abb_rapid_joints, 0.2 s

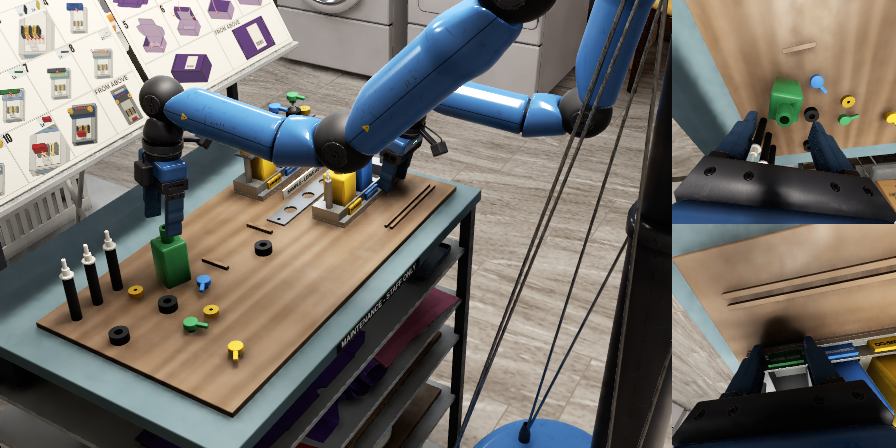R joints -18 2 96 -3 -84 13, 485 -96 38, 24 2 -97, -10 100 0, 53. L joints 17 36 66 -7 -97 56, 626 409 144, 4 14 -99, -96 28 0, 70. Torso joints 804. Base. Camera -419 1220 941, 53 -66 -54, -79 -61 -3
T_ROB_R: MoveAbsJ [-18.2,2.1,95.9,-3.3,-84.3,12.6], vmax, fine, tool0;
T_ROB_R: g_MoveTo 53.1;
T_ROB_L: MoveAbsJ [16.8,35.9,66.0,-7.2,-97.3,55.8], vmax, fine, tool0;
T_ROB_L: g_MoveTo 70.5;
Set_torso [803.6];
Set_base [0.0,0.0,0.0];

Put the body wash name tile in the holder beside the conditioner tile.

T_ROB_R: g_MoveTo 60.0;
T_ROB_L: MoveAbsJ [16.8,35.9,66.1,-7.2,-97.3,55.8], vmax, fine, tool0;
Set_base [0.1,-0.1,0.0];
